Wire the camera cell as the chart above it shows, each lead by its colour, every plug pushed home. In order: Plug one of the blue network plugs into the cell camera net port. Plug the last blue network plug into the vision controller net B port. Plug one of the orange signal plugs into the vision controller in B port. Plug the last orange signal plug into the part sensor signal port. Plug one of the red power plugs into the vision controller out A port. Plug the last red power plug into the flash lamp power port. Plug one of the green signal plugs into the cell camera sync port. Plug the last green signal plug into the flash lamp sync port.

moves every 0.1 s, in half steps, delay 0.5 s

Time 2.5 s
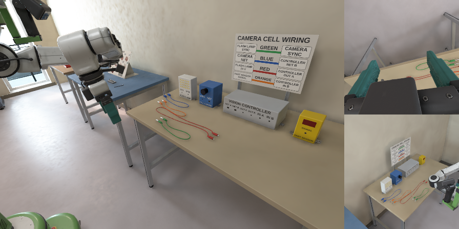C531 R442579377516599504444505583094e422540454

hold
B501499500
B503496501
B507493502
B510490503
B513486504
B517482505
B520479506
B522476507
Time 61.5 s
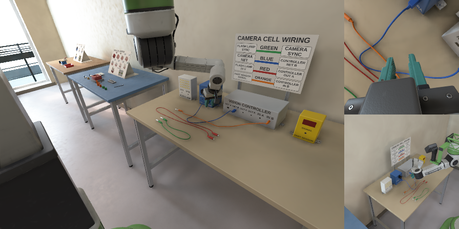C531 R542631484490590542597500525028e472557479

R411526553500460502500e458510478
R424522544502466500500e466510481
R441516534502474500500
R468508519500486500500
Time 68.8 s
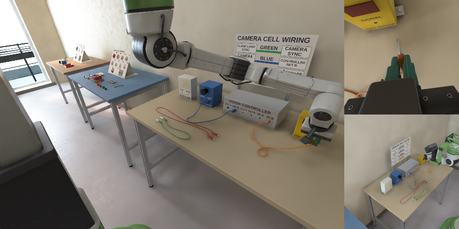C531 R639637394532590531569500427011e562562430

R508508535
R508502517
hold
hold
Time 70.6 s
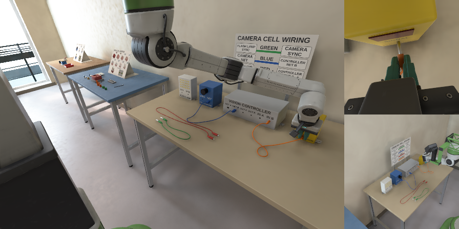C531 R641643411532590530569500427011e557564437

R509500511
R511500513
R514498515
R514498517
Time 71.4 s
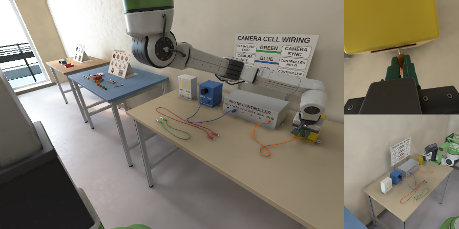C531 R644643414531590530569500428011e558564436

R502498504
R498498500
hold
hold
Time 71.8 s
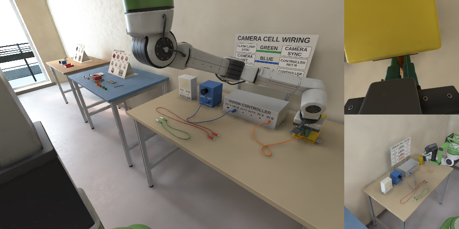C531 R646643415531590530569500428011e558563435

R498498500500498500514
R500498500500498500511
hold
hold
hold
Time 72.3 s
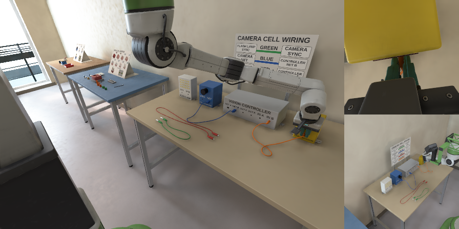C531 R646643415532590530569500427011e558564436

hold
R500500500
hold
hold
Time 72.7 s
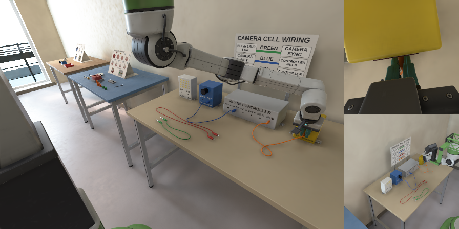C531 R646643415532590530569500428011e558564436

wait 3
Re494514499
Re485532495
Re481542492
Re481544490
Re481544488
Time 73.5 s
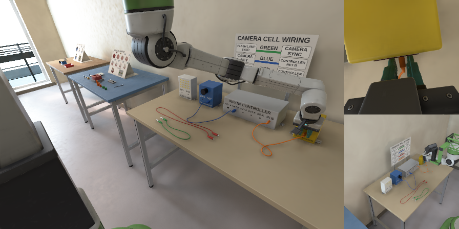C531 R646643416532590531569500428022e558564436

Re482542484
Re482540480
R500500498e484540478
Re483540476
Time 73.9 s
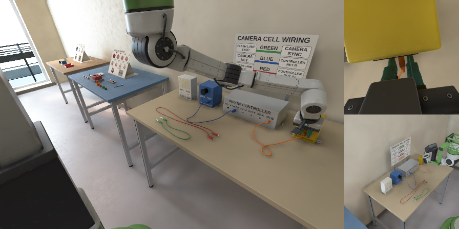C531 R646643415532590530569500428022e555569435

R495490494500502500506e484534482
R480464482e483522496
R463444476502504500500e478514516
R446440479502512500500
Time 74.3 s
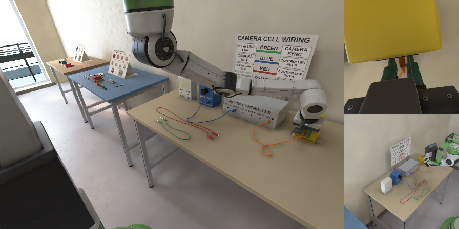C531 R646643416532590530569500428022e552578432

R431454491500522500500
R422474508498532502500
R420492520498538502500
R418500525500540502500e408528548
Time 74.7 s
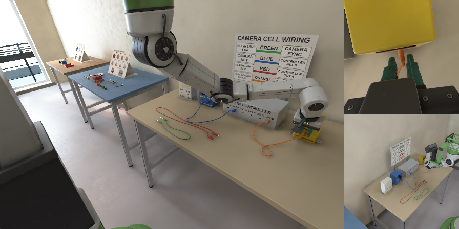C531 R643638413532590530569500427022e548584429

R418500525500540502500e408522544
R418500525498540502500e408518540
R418500525498540502500e405514536
R418500523500540502500
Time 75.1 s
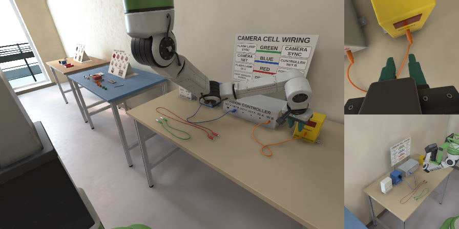C531 R629630413537590524554500416028e537590437

R416502523500540502500
R416502523498540504500
R416502525498540504500
R416504525498540502500
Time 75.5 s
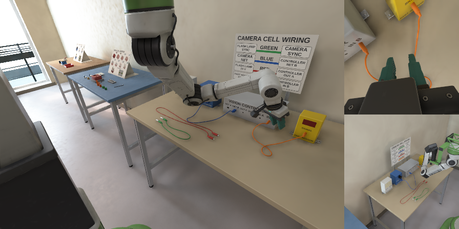C531 R612629419542590512529500404028e517595447

R416506523500542502500e407474530
R414508523500542504500
R414512525498540504500
R414516527498540502500
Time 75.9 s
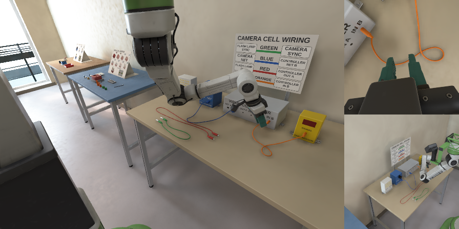C531 R595629424543590500500500400028e497597453

R414520525500540502500
R414524525500540502500
R414526525498540502500
R414528527498540502500
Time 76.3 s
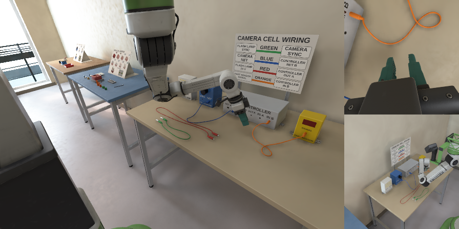C531 R578630430540591489472501404028e478592459

R420526524500538502500
R434522521500532502500
R451514515500522502500
R475508509500512500500
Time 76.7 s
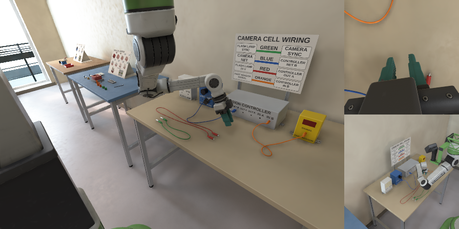C531 R561635436535591478445501416028e461586461

hold
hold
hold
hold
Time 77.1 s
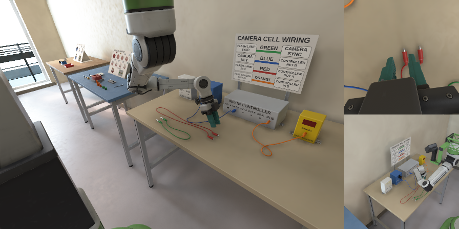C531 R545640441527592470426500432028e448579461

hold
R502498498
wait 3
R505518493500496500500
R509538489500494500500
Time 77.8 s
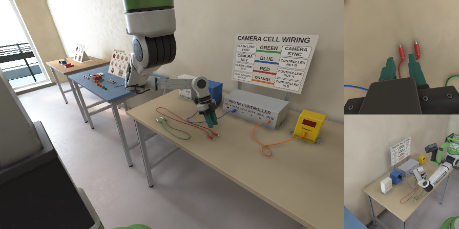C531 R543641442526591469424500435028e446578460

R509548489500494500500
R506546495500496500472
R502536498
R500524500
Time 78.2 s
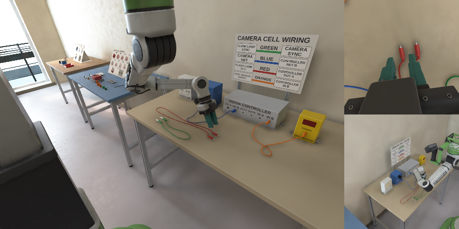C531 R544641441526592470424500435028e446578460

R500512498
hold
hold
hold
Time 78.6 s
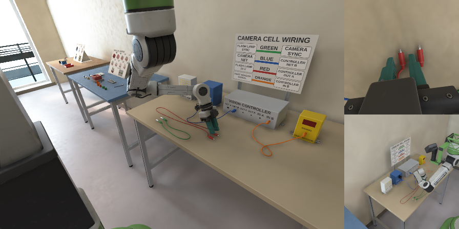C531 R545650439527591470427500432028e448583458

hold
R500470502500498502500
R504440504500494502500
R515434509500482500500
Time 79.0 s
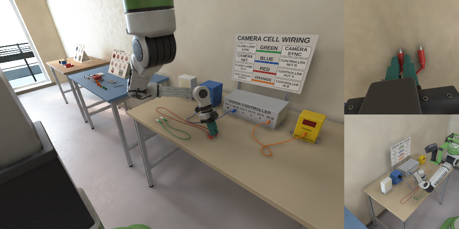C531 R545652439528591470427500432011e448584457

R526446513500470500500
R532456519500462500500
R534462519500462500500
R532466519500462500500
R530470519502462500500
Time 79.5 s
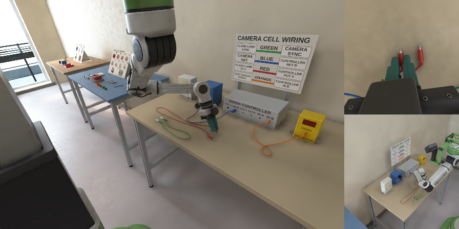C531 R546645440528592472429500429011e448582458

R530476519502462500500
R530480519500462500500
R530484519500462498500
R530488519500462500500
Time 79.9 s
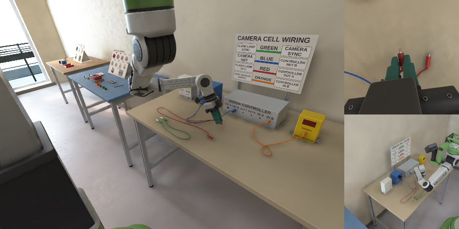C531 R553636444534592480450499413011e449582459

R530494519500462500500
R530498521502462500500
R528500521502462500500
R528502519500462500500
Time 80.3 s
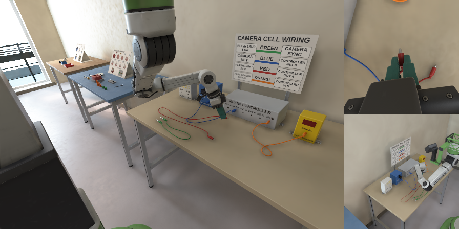C531 R559631448538592490476499403011e454585459

R528504519500462500500
R528504519502462500500
R528506519502462500500
R526510519500462500500
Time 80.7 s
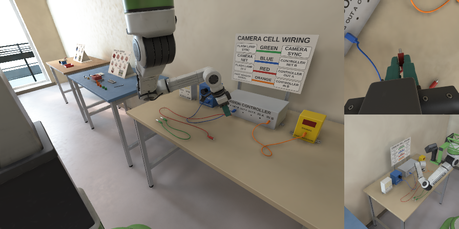C531 R565630452540592501504500400011e460589458

R526512519500462500500
R528512517500462500500
R528514519500462500500
R531520523502464500500e546510495
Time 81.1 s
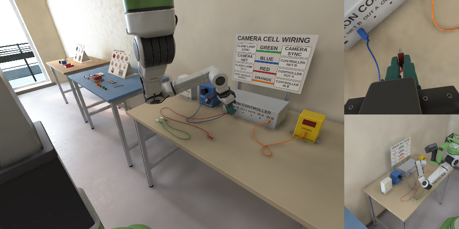C531 R571631456538592512531500405011e467593455

R538534532502474500500e544504499
R542544540500486500500e540500502
R538536538500494500500e535496504
R531520531e527492507
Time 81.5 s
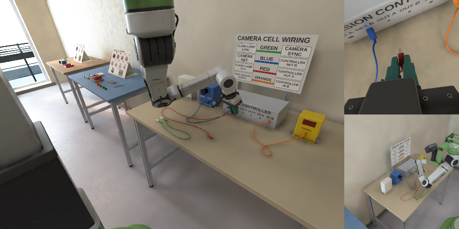C531 R577634460533592522556500417011e476597453

R518506518
hold
hold
hold
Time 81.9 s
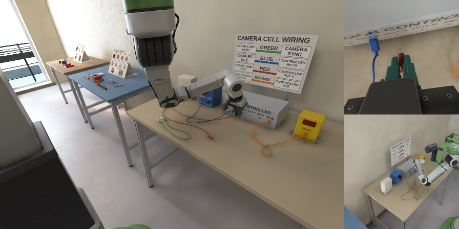C531 R585641467528592527569500428011e485599452

hold
R504498502
R507498505500500498500
R507498507
R507500507
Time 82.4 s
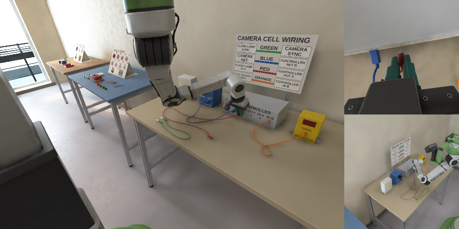C531 R588643470528592527569500428011e489598453

R509500507
R509500507
R509498509
R511498511
R511498513
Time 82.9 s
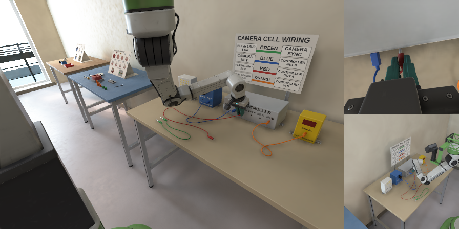C531 R589643471529592527569500428011e489597453

R511498513
hold
hold
R504498504
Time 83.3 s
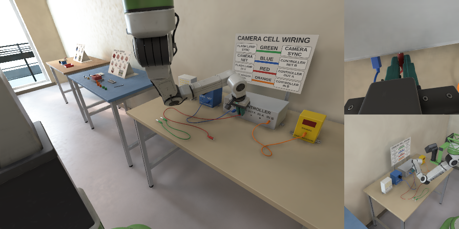C531 R590643471528592527569500428011e491597454

R500498498
R498498498
hold
hold
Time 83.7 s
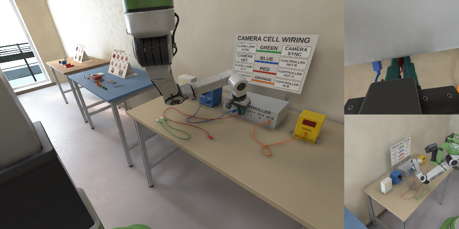C531 R591643472527593526569500428011e492596454

R500498498500500500515
R500498500500500500511
hold
hold
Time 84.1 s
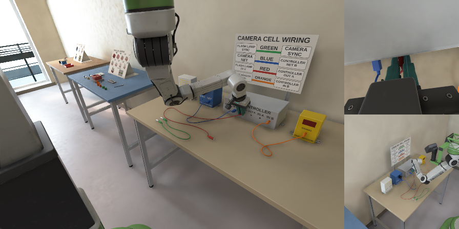C531 R591643472529592527569500428011e491597454

hold
hold
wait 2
R487474487500500500506
R473448473500502500500
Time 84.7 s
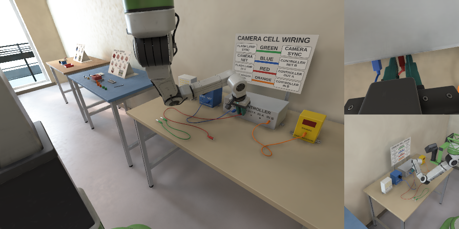C531 R591643472529592527569500428022e491597454

R462438464500510500500e467494509
R456446462500518500500e457492510
R454466465500528500500
R459486468500536500500
R461498472500538500500
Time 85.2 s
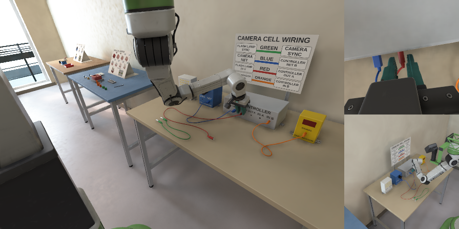C531 R589639470529592527569500427022e490597454

R461500472500538500500
R461500472500540500500
R461500472500540498500
R461498472500538498500e444480504
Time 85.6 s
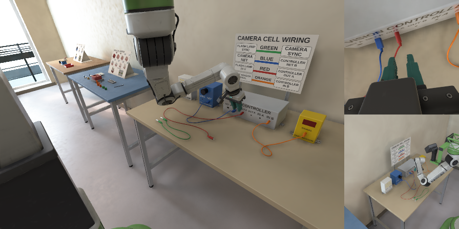C531 R580630463534591523557500418022e481596455

R461498472500538500500
R461500472500538500500
R459500472500538498500
R459500472500540498500
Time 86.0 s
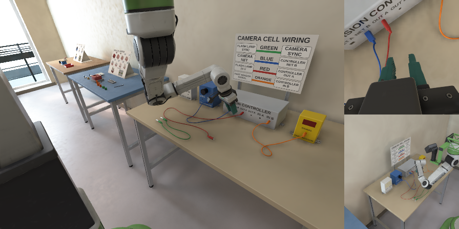C531 R572630458539591513531500405028e470595455

R459502472498540500500
R459506470498538500500
R459510470500538498500
R459514472500538498500
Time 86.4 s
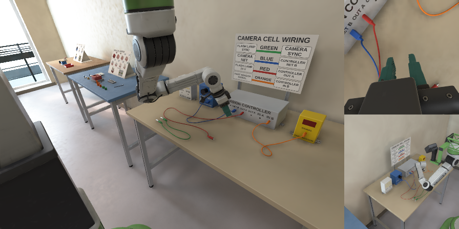C531 R564630452542591502504500400028e459591455

R459516472498538500500
R459520472498538500500
R457524472500538498500
R457526472500540498500
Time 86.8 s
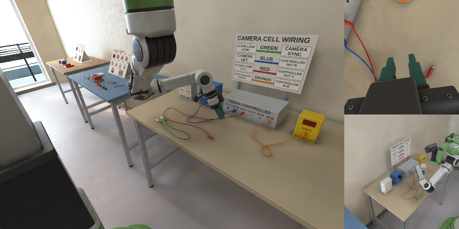C531 R555631446542590490476500403028e449586456

R457526472498538500500
R464522478498532500500
R472516483500524500500
R485510491500514500500
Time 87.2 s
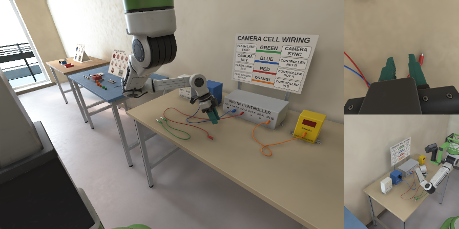C531 R546634440538590478450500413028e442581455

hold
hold
hold
R505516493500502500500
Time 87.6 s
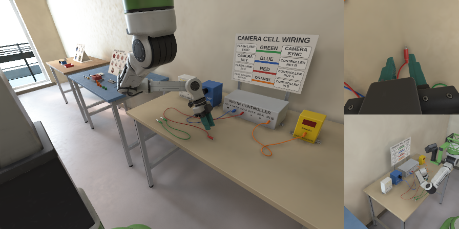C531 R538639435532589469430500428028e437578455

R509536489
R509546489500502500500
R505546493500502500472
R504536496
R502524498
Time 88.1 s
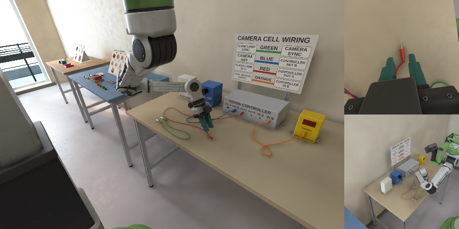C531 R537640435531589467427500431028e437577455

R500512500
hold
hold
hold
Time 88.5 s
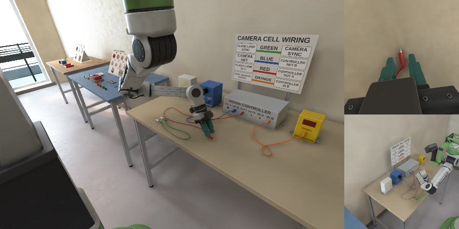C531 R538649433530589467426500433028e439581454

hold
R501468506500498500500
R506438517500494500500
R515434551500482500500
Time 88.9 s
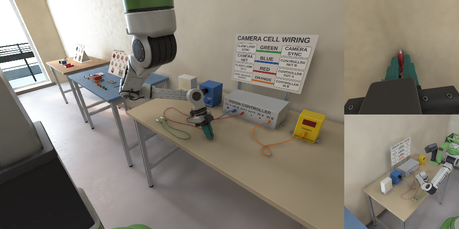C531 R538652433530589467426500433011e440582453

R525448582500468500500
R529458602500462500500
R527462604500460500500
R517468605500460500500
R503472606500460500500
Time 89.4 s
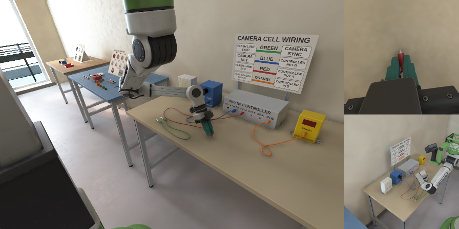C531 R539646434531589467427500431011e439580454

R487478608502460500500
R475484607502460500500
R462490604502460500500
R452494603500460500500
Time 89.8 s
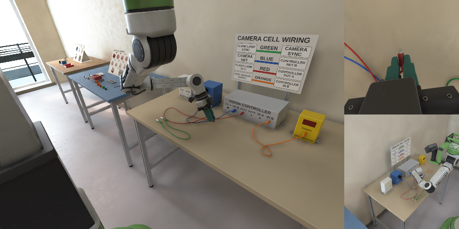C531 R544636454538589476447500415011e441577458

R442496602500460500500e477490490
R438498601500462500500e477488492
R434500599502462500500e481490492
R434502599502462500500e487494493
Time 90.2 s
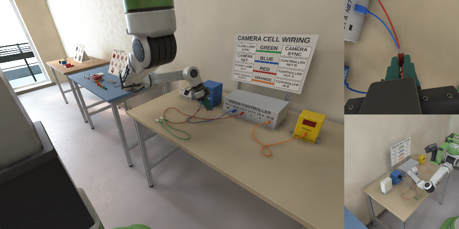C531 R543632476543589488473500404011e439575458

R432504600500462500500e492494497
R432504598500462502500e496494502
R429506596500462502500e501492506
R429506596502462502500e505490510
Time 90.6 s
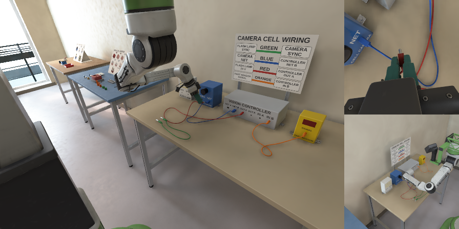C531 R532631498545589500501499400011e435574456

R427508596502462500500e507490511
R427510594502464500500
R429510596500464500500
R437514593500464502500
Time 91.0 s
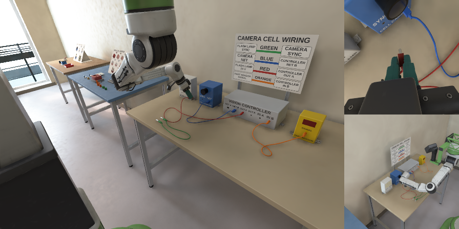C531 R519632519543589512529499404011e433572456

R468530584502474502500
R503544570502484502500
R525538552
R530522535
